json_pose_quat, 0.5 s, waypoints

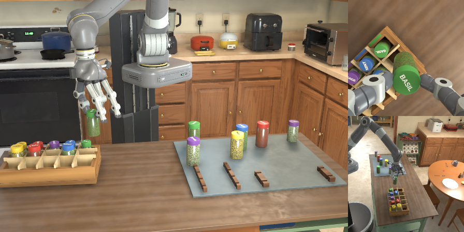R 319 -481 229, 5 1 -100, 99 13 5, 33, tips 0 -29 176, 30 94 176, 0 27 178, -30 95 176. Base. Camera 1414 -1100 660, -69 63 -35, 67 74 0
{"arm": {"position": [0.319, -0.481, 0.229], "rotation": [0.013, 0.659, 0.752, 0.020], "gripper": 0.033, "thumb": [0.000, -0.029, 0.176], "index": [0.030, 0.094, 0.176], "middle": [0.000, 0.027, 0.178], "ring": [-0.030, 0.095, 0.176]}, "base": [0.000, 0.000, 0.000]}

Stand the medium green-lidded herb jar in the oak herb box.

{"arm": {"position": [0.301, -0.510, 0.212], "rotation": [0.016, 0.659, 0.751, 0.017], "gripper": 0.018, "thumb": [0.000, -0.014, 0.171], "middle": [0.000, 0.004, 0.170], "ring": [-0.030, 0.096, 0.176]}}
